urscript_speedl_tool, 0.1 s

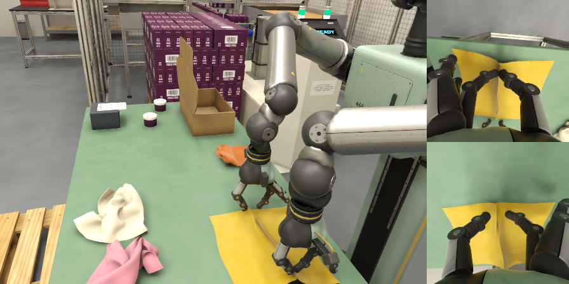R 130 554 664, 1 100 -1, 97 0 25, 26, tips 0 -23 144, 23 101 130, 0 21 147, -23 101 131. L 194 538 448, 4 100 0, -96 4 -26, 0, tips 0 10 145, 23 -78 145, 0 -6 146, -23 -77 145. Base. Camera 587, 2 48 88, 100 -4 0

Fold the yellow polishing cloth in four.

speedl(in_tool([0.001, -0.002, 0.030, 0.00, 0.00, 0.00]), a=5) # right
rq_move(203) # right
set_thumb([0.000, 0.000, 0.000]) # right
set_index([0.000, 0.000, 0.000]) # right
set_middle([0.000, 0.000, 0.000]) # right
set_ring([0.000, 0.000, 0.000]) # right
speedl(in_tool([0.000, 0.000, 0.000, 0.00, 0.00, 0.00]), a=5) # left
rq_move(255) # left
set_thumb([0.000, 0.000, 0.000]) # left
set_index([0.000, 0.000, 0.000]) # left
set_middle([0.000, 0.000, 0.000]) # left
set_ring([0.000, 0.000, 0.000]) # left
set_base([0.000, 0.000, 0.00])
